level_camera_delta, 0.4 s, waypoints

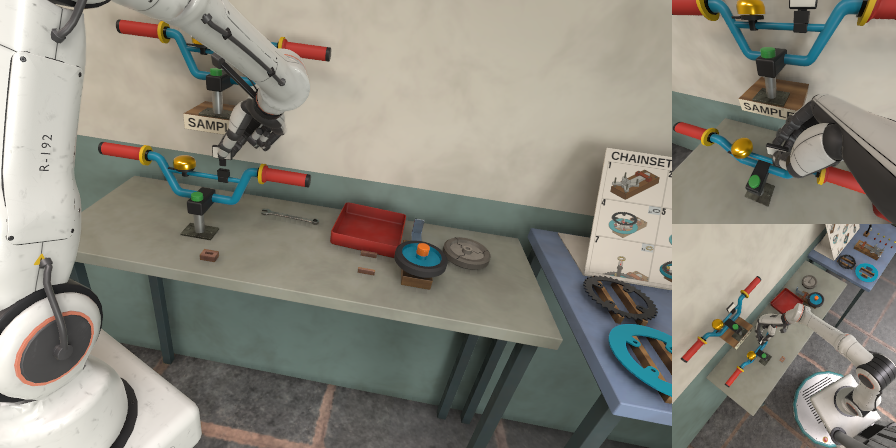R -218 363 894, -55 83 8, 13 0 99, 5, tips 22 52 176, 34 78 178, 9 79 178, -14 61 79, -31 59 72. Base. Camera 1377, 5 52 85, 99 -10 0

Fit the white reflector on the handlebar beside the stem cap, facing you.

R501504501500500500495t502517494i498492497m500491496r500500500l501500500 B500500500
